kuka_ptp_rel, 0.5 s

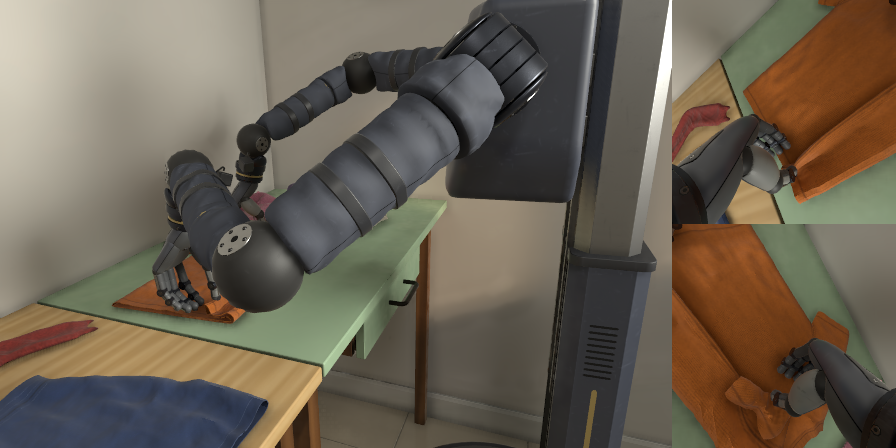R joints 91 21 -116 78 88 -55 38, 569 -84 833, -38 -16 -91, 84 35 -41, 26, tips 15 26 124, 21 67 125, 4 67 125, -13 68 121, -27 70 109. L joints 46 38 -52 98 49 -91 45, 515 193 832, -41 -1 -91, -91 0 41, 27, tips 15 -26 124, 21 -68 125, 4 -68 125, -13 -68 122, -28 -70 109. Torso joints 684. Base. Camera 35 823 1201, 33 -89 -31, -94 -34 -4

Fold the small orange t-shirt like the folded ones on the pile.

R: PTP_REL {A1 0.81, A2 2.09, A3 -0.40, A4 3.61, A5 -10.05, A6 7.41, A7 7.30}
L: PTP_REL {A1 -0.63, A2 1.64, A3 -0.49, A4 3.39, A5 -6.67, A6 6.19, A7 2.09}
L: GRIP(26.8)
